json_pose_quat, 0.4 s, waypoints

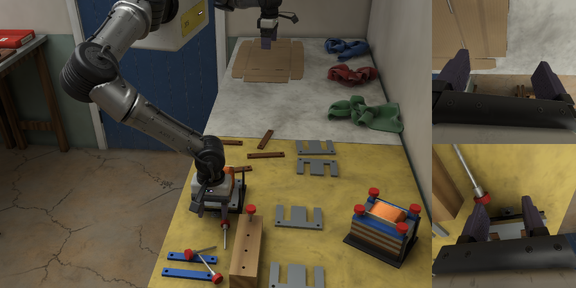R 332 -540 47, 0 0 -100, -99 -17 0, 50. L 262 364 179, 0 0 -100, 0 -100 0, 94. Base. Camera 649 -1330 793, -30 79 -54, 94 33 -4
{"right": {"position": [0.332, -0.540, 0.047], "rotation": [0.000, -0.766, 0.643, -0.001], "gripper": 0.050}, "left": {"position": [0.262, 0.364, 0.179], "rotation": [0.000, 1.000, 0.000, -0.001], "gripper": 0.094}, "base": [0.000, 0.000, 0.000]}

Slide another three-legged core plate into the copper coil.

{"right": {"position": [0.328, -0.518, 0.046]}}
